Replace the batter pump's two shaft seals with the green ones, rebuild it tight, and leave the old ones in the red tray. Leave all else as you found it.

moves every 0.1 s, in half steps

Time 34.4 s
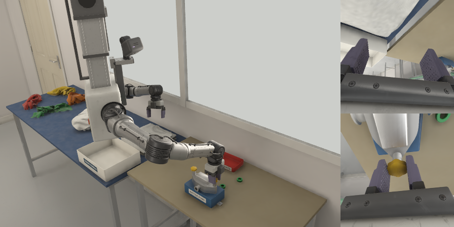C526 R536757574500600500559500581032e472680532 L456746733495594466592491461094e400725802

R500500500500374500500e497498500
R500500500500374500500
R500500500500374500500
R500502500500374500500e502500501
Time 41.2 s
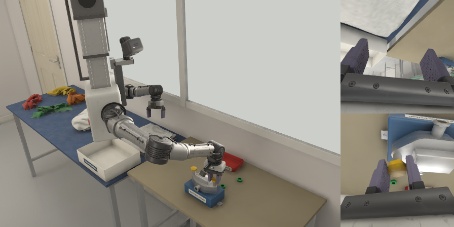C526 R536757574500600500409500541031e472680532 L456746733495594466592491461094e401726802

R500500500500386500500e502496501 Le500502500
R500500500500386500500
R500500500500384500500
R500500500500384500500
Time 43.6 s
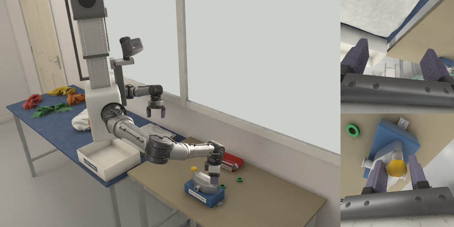C526 R536757574500600500473500404040e472680532 L456746733495594466592491461094e401726802

R499500502500618500500
R499500502500620500500e502498501
R500500500500620500500
R503498500500620500500
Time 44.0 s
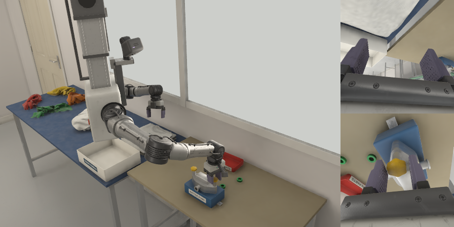C526 R536757574500600500410500456040e472680532 L456746733495594466592491461094e400725802

R498502499500618500500e502498501 Le502500501
R500500500500618500500
R500498500500618500500
R500500500500620500500
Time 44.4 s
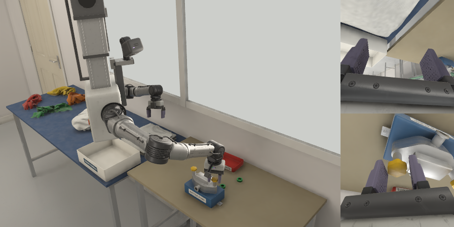C526 R536757574500600500404500527040e472680532 L456746733495594466592491461094e401725802

R500500500500620500500e503500503
R500500500502618501500
R502500501500618500500
R498502499500620500500e503498503
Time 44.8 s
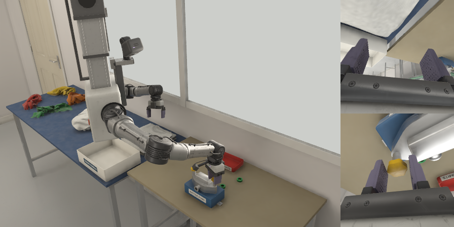C526 R536757574500600500466500594040e472681532 L456746733495594466592491461094e401725802

R499500502500620500500
R500498500500618500500
R500500500500618500500e500498500 Le502500501
R500500500500620500500
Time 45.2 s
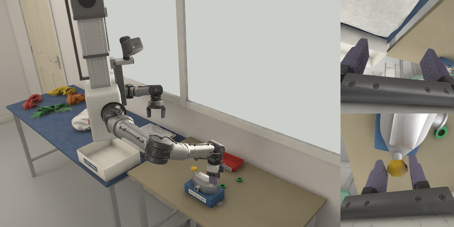C526 R536757574500600500548500588040e472680532 L456746733495594466592491461094e400725802

R500500500500612500480
R500500500500572500500
hold
R500500500500504500500
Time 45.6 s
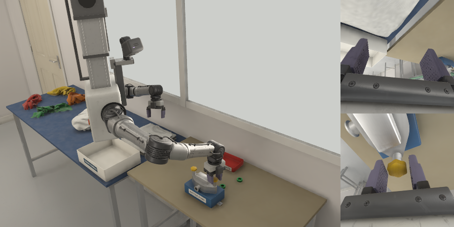C526 R536757574500600500586500551040e472680532 L456746733495594466592491461094e401725802

hold
hold
hold
hold
R500500500500454500500
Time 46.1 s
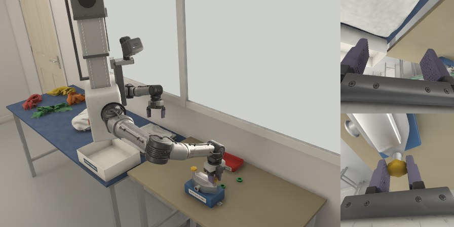C526 R536757574500600500586500551032e472680532 L456746733495594466592491461094e401725802

R500500500500406500500e502498501
R500500500500382500500 Le500508497
R500500500500382500500e503498503
R500500500500382500500
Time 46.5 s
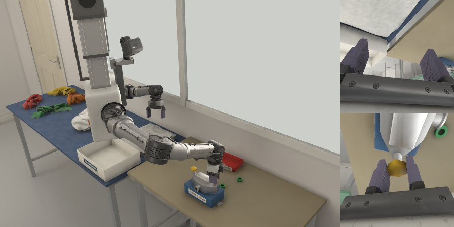C526 R536757574500600500530500595032e472680532 L456746733495594466592491461094e401726802

R500500500500380500500
R500500500500380500500e500498500 Le502500501
R500500500500382500500
R500500500500382500500
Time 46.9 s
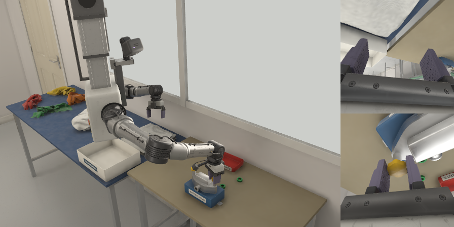C526 R536757573500600500458500591032e472680532 L456746733495594466592491461094e401726802

R500500500500380500500e503500503
R500500500500380500500
R499500502500380500500
R499500502500382500500e503500503
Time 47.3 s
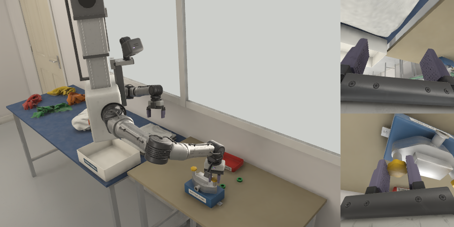C526 R536757573500600500402500519032e472680532 L456746733495594466592491461094e401726802

R499500502500382500500
R499500502500380500500
R499500502500380500500
R499500502500380500500e503498503
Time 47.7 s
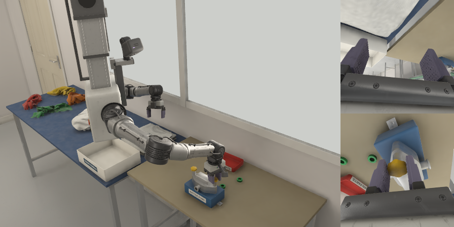C526 R536757573500600500415500448032e472681532 L456746733495594466592491461094e401726802

R499500502500382500500
R499500502500382500500
R499500502500382500500e500498500 Le502500501
R497496500500380500500
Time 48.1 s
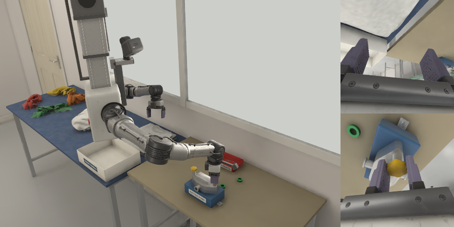C526 R536756574500600500493500400032e472680532 L456746733495594466592491461094e401725802

R499492502500388500500
R500494500500428500500
R500498500500472500500
hold
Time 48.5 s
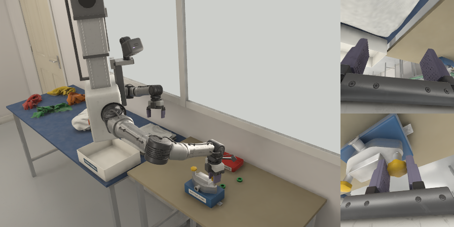C526 R536756574500600500544500410032e472680531 L456746733495594466592491461094e401725802

hold
R500484500
R498470499500504500500
R491462492500528500500
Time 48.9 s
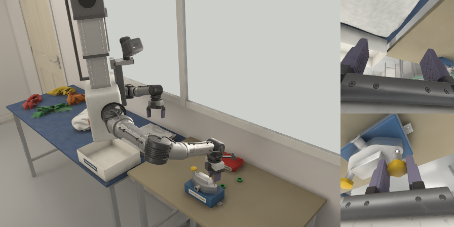C526 R536753574500600500543500410032e471680531 L456746733495594466592491461094e401725802

R485468484500558500500e475490484
R477490478500586500500e472494481
R474514475502602501500
R471530473502608501500
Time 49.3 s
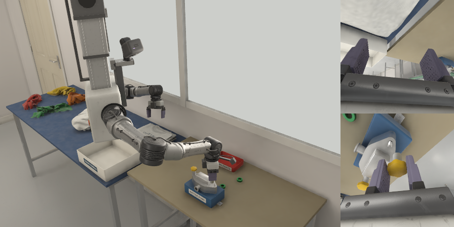C526 R531750570500600500491500400032e466679527 L456746733495594466592491461094e401726802

R470534474500610500500
R470532474499612502500
R471532473499612502500e475508486
R471532473500610500500e475506486
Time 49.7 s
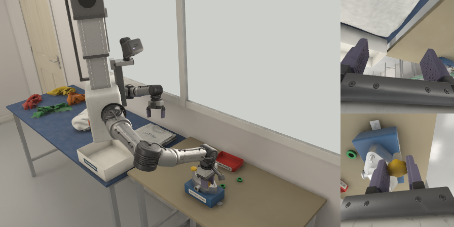C526 R525757564500600500423500437032e460682524 L456746733495594466592491461094e401726802

R471534473500610500500
R471540473500612500500
R472546474500610500500
R474562475500602500500
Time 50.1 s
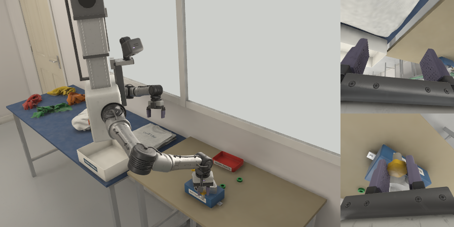C526 R519765559500600500400500510032e455685521 L456746733495594466592491461094e401725802

R476574479500588500500
R483574486500558500500
R492562494500528500500
R498542499
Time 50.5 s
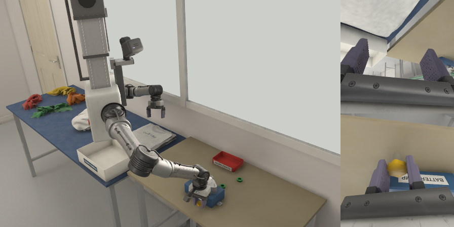C526 R516778556500600500414500550032e457687522 L456746733495594466592491461094e401725802

R500526500500502500500
R500512500
hold
hold
R500500500
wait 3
R500500500500500500512
hold
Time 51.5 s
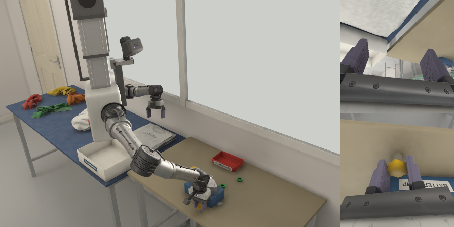C526 R516783555500600500415500552032e458688523 L456746733495594466592491461094e401725802

R502502501
hold
hold
hold
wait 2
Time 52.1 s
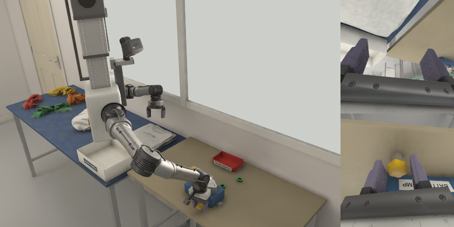C526 R516783556500600500415500552044e459688523 L456746733495594466592491461094e401725802

R500484500
R500464500
R500438500500502500500
R499422502500506500500
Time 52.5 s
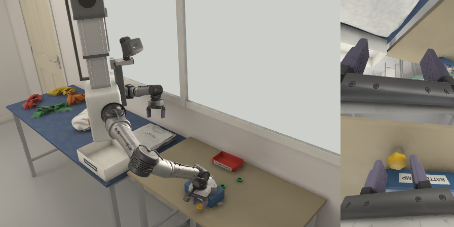C526 R516776556500600500415500553044e455687522 L456746733495594466592491461094e401725802

R499414510500522500500
R498418524500542500500
R496428541500572500500
R495440556500598500500
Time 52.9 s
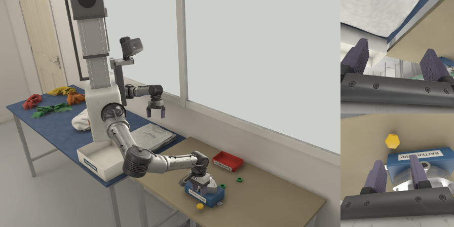C526 R515761559500600500428500569044e450685519 L456746733495594466592491461094e401725802

R492456564500612500500
R493470567502616501500
R494476566502618501500
R494476566500618500500
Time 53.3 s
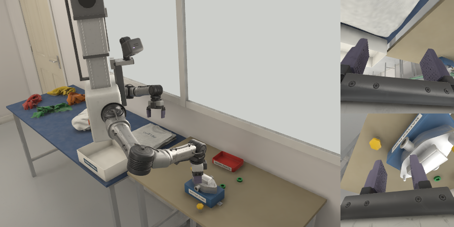C526 R514753572500600500498500600044e455684521 L456746733495594466592491461094e401725802

R494478566500618500500e537488518 Le501500498
R492478564502618501500e538486520
R492476564502618501500e539488522
R492480564500618500500e540492524
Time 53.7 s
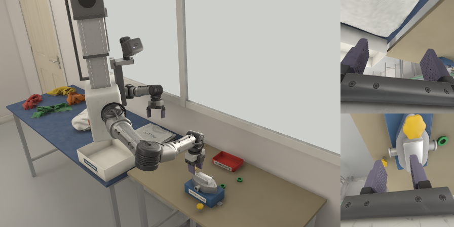C526 R512747587500600500579500561044e462682525 L456746733495594466592491461094e401725802

R492496564500618500500e545494530
R494514560500608500500
R496538541500574500500
R497554521500538500500
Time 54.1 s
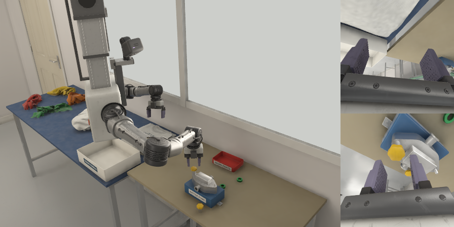C526 R511750599500600499600500494044e471682531 L456746733495594466592491461094e401725802

R498552506500514500500
R500536500501504498477
R501518498
hold
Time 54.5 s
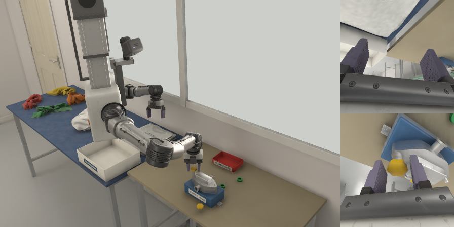C526 R511758599500600500599500488044e473685532 L456746733495594466592491461094e401725802

hold
hold
hold
hold
hold
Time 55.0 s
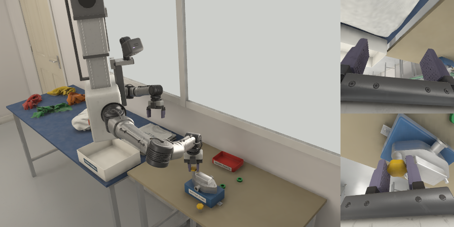C526 R511758599500600500599500488031e473685532 L456746733495594466592491461094e401725802

R500500500500452500500
R500500500500402500500e503492500
R500500500500376500500
R500500500500376500500
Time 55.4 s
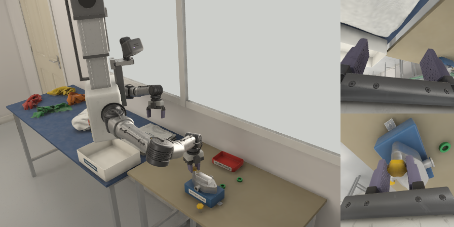C526 R511758599500600500586500551031e473684532 L456746733495594466592491461094e401726802

R500500500500376500500
R500500500500374500500e504494501
R500500500500374500500
R500500500500374500500
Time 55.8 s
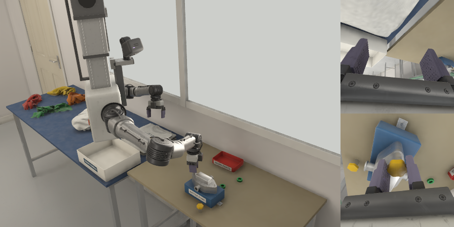C526 R511758599500600500525500597031e473683533 L456746733495594466592491461094e401725802

R500500500500376500500e504496501
R500500500500374500500
R500500500500374500500
R500500500500374500500e502494501 Le502500501
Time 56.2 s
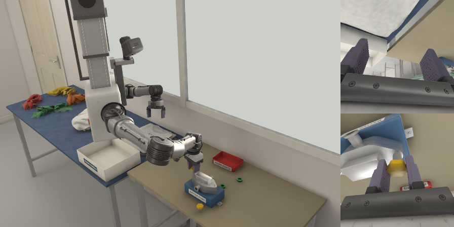C526 R511758599500600500433500574031e473683533 L456746733495594466592491461094e401725802

R500500500500376500500
R500500500500374500500
R500500500500374500500e500494500
R500500500501374498500
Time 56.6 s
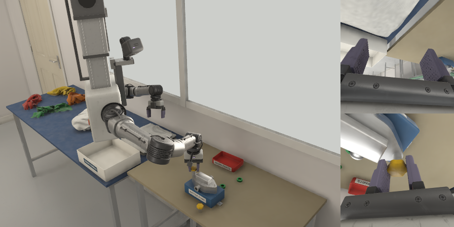C526 R511758599500600500400500494031e474682533 L456746733495594466592491461094e401725802

R500500500501374498500
R499500502500376500500e500496500
R499500502500376500500
R499500502500374500500e502492501
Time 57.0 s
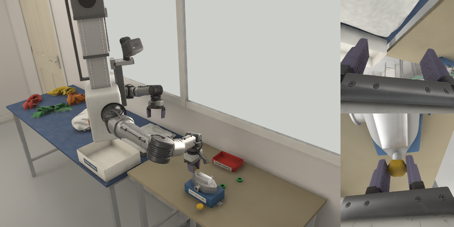C526 R511758599500600500441500419031e474681533 L456746733495594466592491461094e401725802

R500500500500374500500
R500500500500374500500
R500500500500376500500e500496500
R500500500500376500500
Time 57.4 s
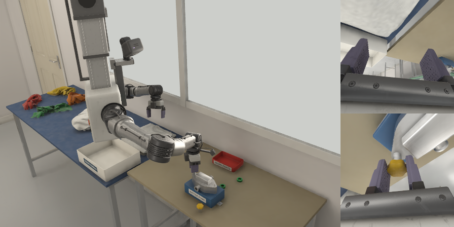C526 R511757599500600500525500403031e474680534 L456746733495594466592491461094e401725802

R500500500500374500500e502492501
R500500500500382500510
R500500500500424500509
R500500500500468500500
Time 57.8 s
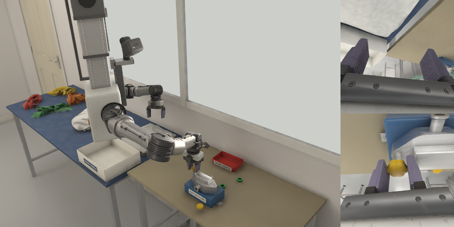C526 R511757599500600500580500440038e475679534 L456746733495594466592491461094e401725802

hold
hold
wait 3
R500500500500550500500
R500500500502600501500e498500499
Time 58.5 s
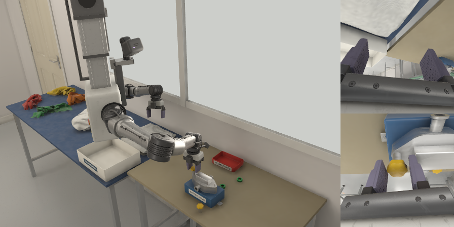C526 R511757599500600500573500432040e474679534 L456746733495594466592491461094e401725802

R498500499502624501500
R500500500500624500500
R499500502500626500500e498504499
R499500502500626500500
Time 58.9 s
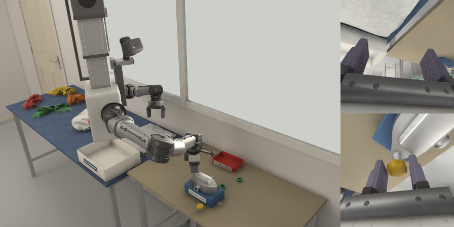C526 R511758599500600500494500400040e474680533 L456746733495594466592491461094e401725802

R500498500500626500500
R500500500499626502500e502500501
R500500500500626500500
R502500501500626500500
